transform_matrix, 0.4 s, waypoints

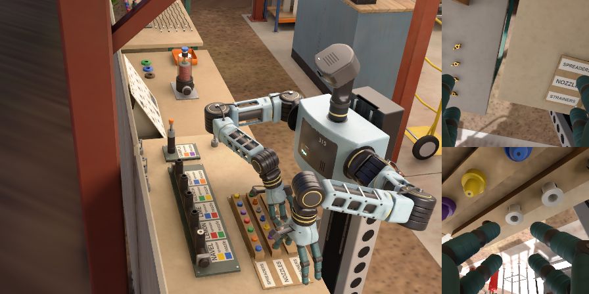R 266 85 948, -27 32 -91, -77 -64 0, 27, tips 19 -22 131, 19 22 131, -19 21 131, -19 -22 131. L 462 401 1126, 0 0 -100, 0 -100 0, 112, tips 19 66 131, 19 -66 131, -19 -66 131, -19 66 131. Base. Camera 1113 1166 2076, -40 -74 -54, -89 45 5
right matrix: 0.580 -0.768 -0.270 0.266 -0.698 -0.640 0.321 0.085 -0.420 0.002 -0.908 0.948; gripper: 0.027; thumb: 0.019 -0.022 0.131; index: 0.019 0.022 0.131; middle: -0.019 0.021 0.131; ring: -0.019 -0.022 0.131
left matrix: 1.000 0.001 -0.002 0.462 0.001 -1.000 0.000 0.401 -0.002 0.000 -1.000 1.126; gripper: 0.112; thumb: 0.019 0.066 0.131; index: 0.019 -0.066 0.131; middle: -0.019 -0.066 0.131; ring: -0.019 0.066 0.131
base: 0.000 0.000 0.000

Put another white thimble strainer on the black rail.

right matrix: 0.581 -0.768 -0.269 0.263 -0.698 -0.640 0.321 0.089 -0.419 0.001 -0.908 0.926
left matrix: 1.000 0.001 -0.001 0.462 0.001 -1.000 0.001 0.401 -0.001 -0.001 -1.000 1.126
